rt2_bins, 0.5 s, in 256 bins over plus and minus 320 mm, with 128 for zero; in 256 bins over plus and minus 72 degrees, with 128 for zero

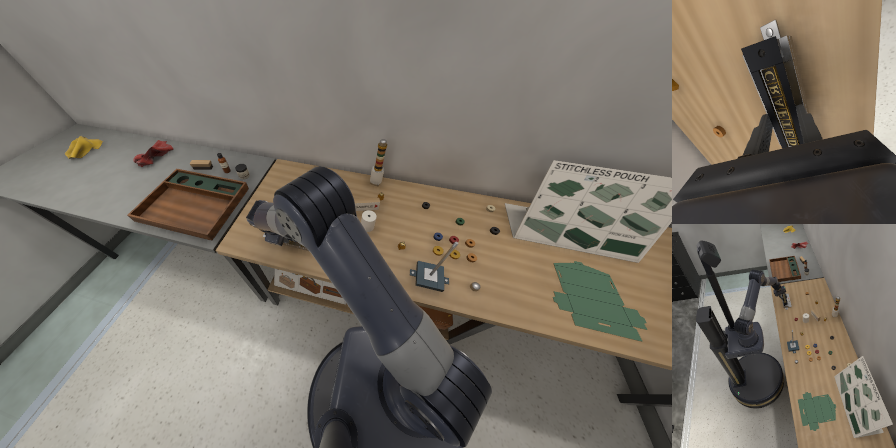R 424 461 53, 36 -1 -93, -93 2 -36, 37. Base. Camera 12 173 745, 58 14 -80, 24 -97 0

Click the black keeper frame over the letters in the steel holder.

0 130 128 127 129 156 128 255 128 128 128
